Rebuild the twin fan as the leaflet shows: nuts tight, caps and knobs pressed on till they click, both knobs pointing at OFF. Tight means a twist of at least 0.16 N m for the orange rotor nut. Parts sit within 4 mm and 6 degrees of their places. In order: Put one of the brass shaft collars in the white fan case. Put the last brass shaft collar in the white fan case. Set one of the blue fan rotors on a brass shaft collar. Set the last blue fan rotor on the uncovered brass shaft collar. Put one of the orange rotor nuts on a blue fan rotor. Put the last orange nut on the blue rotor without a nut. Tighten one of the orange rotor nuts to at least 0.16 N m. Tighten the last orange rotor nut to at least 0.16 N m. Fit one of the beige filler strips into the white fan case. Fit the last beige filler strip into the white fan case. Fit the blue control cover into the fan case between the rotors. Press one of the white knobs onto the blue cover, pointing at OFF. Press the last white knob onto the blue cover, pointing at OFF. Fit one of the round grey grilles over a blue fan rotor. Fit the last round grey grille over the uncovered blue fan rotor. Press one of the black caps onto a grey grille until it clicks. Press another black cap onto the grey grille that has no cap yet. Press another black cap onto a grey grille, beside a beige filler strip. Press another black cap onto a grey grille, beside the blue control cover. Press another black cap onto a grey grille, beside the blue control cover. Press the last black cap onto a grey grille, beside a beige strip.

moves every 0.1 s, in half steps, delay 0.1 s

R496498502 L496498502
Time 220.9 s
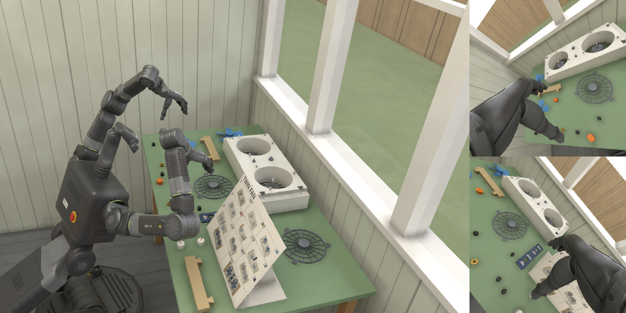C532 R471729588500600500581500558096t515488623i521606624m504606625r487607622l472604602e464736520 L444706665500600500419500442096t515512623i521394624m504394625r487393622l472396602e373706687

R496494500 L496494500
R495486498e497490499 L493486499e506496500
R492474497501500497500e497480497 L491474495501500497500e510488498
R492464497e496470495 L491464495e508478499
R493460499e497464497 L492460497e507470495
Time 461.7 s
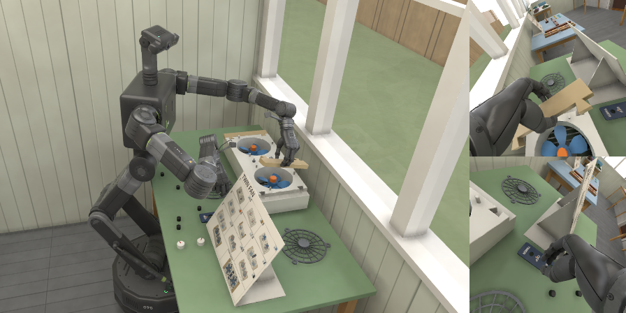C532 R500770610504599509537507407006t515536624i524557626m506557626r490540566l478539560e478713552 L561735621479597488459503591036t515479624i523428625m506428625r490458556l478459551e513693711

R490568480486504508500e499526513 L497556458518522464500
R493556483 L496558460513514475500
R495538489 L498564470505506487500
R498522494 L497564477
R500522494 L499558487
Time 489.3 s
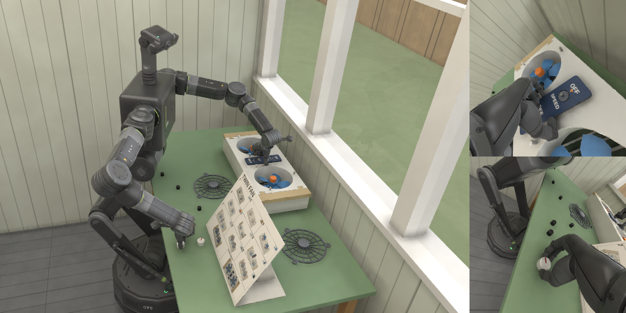C532 R461790555500600500499500600022t515527624i524565626m506564626r490543556l478542551e410690521 L550770678501600502528501404032t516485609i516421609m507455563r490458556l478459551e512699711

L499494503t500498500i500503500
L499488503t499500500i500501500
L501486502t500501501i500499501
L501488502t500501502i500498503
L498492501t500502504i500498504
Lt500503505i500497506m500501503r500501502l500501501
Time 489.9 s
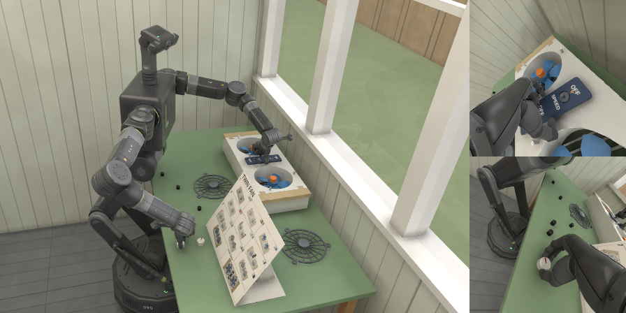C532 R461790555500600500499500600022t515527624i524565626m506564626r490543556l478542551e410690521 L550769678501600501528501404034t515486610i515419611m507455563r490458556l478459551e513698712

Lm500501507r500503503l501503503
Lt500502502m500502507r500501506l501502505
Lm500500506r500500504
Lm500500504r500501503
Lr500500502l500500502
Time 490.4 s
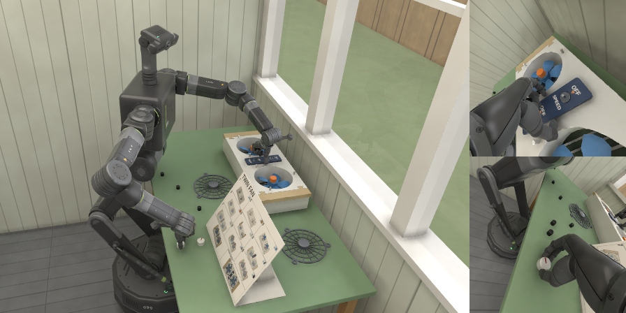C532 R461790555500600500499500600022t515527624i524565626m506564626r490543556l478542551e410690521 L550768678501600501528501404038t515490615i515416617m507457571r490460562l479461556e513698712

R499494503 L499492503m500500502r500500502
R499488503 L500482504r500500502l500500502
R504478509 L497472514500506500500r500500502l500500502
R510468520500502500500 L495464530500516500500e503462538
R523458538 L492462553500528500500e501438560
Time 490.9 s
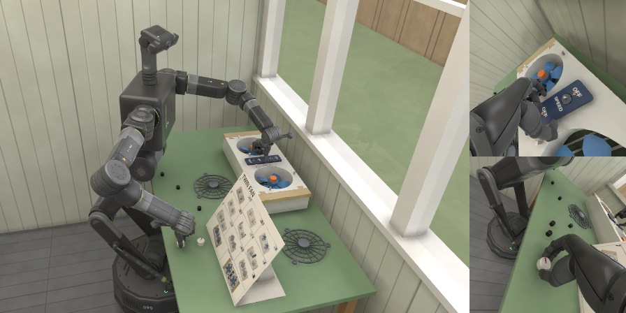C532 R461789555500600500499500600022t515527624i524565626m506564626r490543556l478542551e408690522 L550765678501600502527501404039t515490615i515416617m507457574r490460565l479461559e513696713

R538452560500504500500 L489462578500540500500e495416580
R551452581500506500500e516496498 L486472601501552502500e484426602
R562458597500510500500 L486480616499560503500e469444623
R566466607500514500500 L484492622499562503500e456472638
R571466611500518500500i498489497e582504500 L485488624498564501500
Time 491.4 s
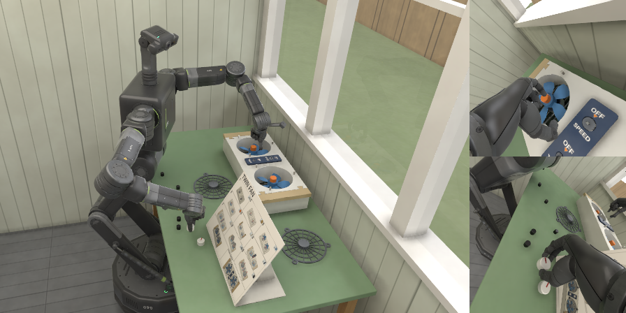C532 R471778570500600500504500600022t515527624i524565626m506564626r490543556l478542551e413690521 L547758698501600501490501400039t515490615i515416617m507457574r490460566l478461559e510680735

R569468608502522499500t502520494i498488496m500492497 L482492622501564502500
R569468608502526499500t502522493i498487496m500491497 L482492622501566502500
R569464608501532497500t502523492i498486495m500490496 L481488621500564500500e386504637
R568466610499536498500 L482492622498566501500e365522633
R567468608500540500500 L481492616500562500500e359534613
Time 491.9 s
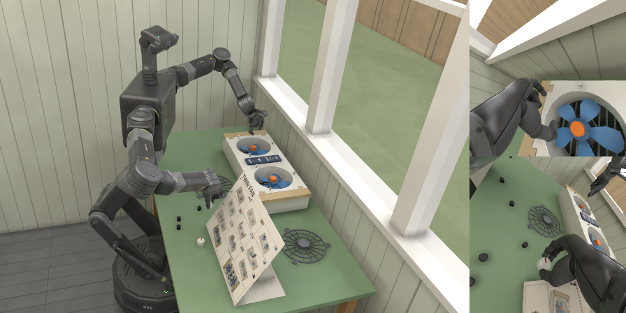C532 R487771594499600500520500598022t515528624i524565626m506564626r490543556l478542551e436691523 L544756725500600500443500418039t515490615i515416617m507457574r490460566l478461559e490677771

R568466606502544499500e601510540 L484492606500556500500
R567466604501548497500e595524545 L487492588502546499500
R567470602501552497500e598534559 L489494567502536499500
R569468603501558497500e607528574 L493494544502526499500
R570470601502562499500e607530590 L496498521
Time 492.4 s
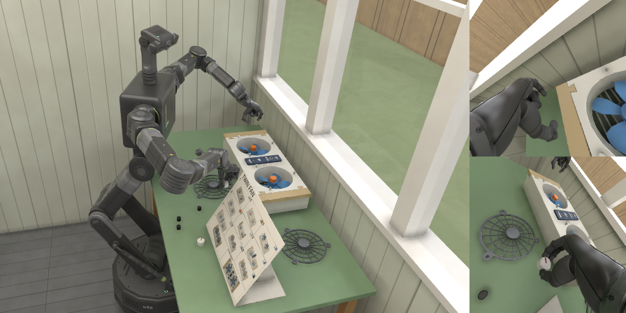C532 R505763624500600499557501582022t514528624i524565625m506564626r490543556l478542551e462694534 L540755753500600500411500455039t515490615i515416617m507457574r490460566l478461559e459684791

R568470600500564500500
R566472596500566500500
R562478591499566498500
R560484586499566498500
R556486583499566498500e562512639
